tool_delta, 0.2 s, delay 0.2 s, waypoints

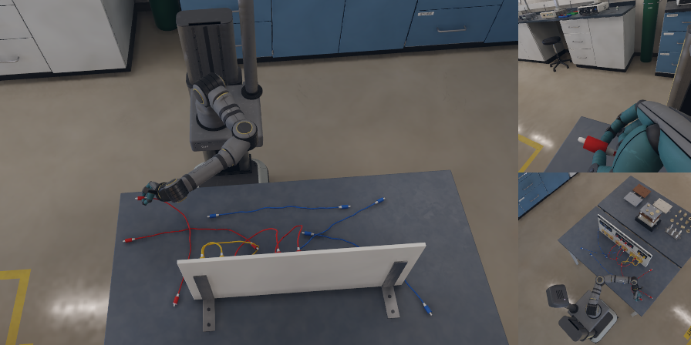R -466 1468 837, -70 66 -27, -12 26 96, 3, tips 14 27 90, 15 47 91, 5 37 53. Base. Camera 1574, -3 84 54, 100 3 0

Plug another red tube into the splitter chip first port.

R542443433558504511497t502514493i503487491m500500500 B500499500
